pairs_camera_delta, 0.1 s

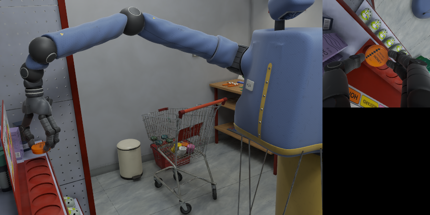R -447 131 1099, 2 98 22, 93 6 -35, 59, tips 0 -42 176, 15 40 178, -15 40 178. Base. Camera 1589, -6 -96 -28

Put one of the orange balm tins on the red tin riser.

position x=-14 y=+16 z=-4 rotation rx=-0.2 ry=-0.1 rz=+0.8 grip=-15 thumb thumb_x=+0 thumb_y=+12 thumb_z=-2 index index_x=+0 index_y=-9 index_z=-1 middle middle_x=+0 middle_y=-9 middle_z=-2 | base forward=+0 left=+0 turn_left=+0.0
